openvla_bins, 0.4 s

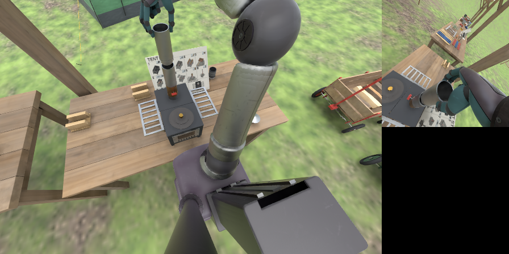R -105 -341 446, -1 43 90, -94 29 -15, 50, tips 15 14 124, 24 79 125, 6 79 125, -10 43 56, -22 42 51. Base. Camera 802, 0 -44 -90

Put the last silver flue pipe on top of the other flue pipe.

128 134 141 127 128 130 94 128 128 128 128 128 128 128 128 128 128 128 128 128 128 128 128 128 128
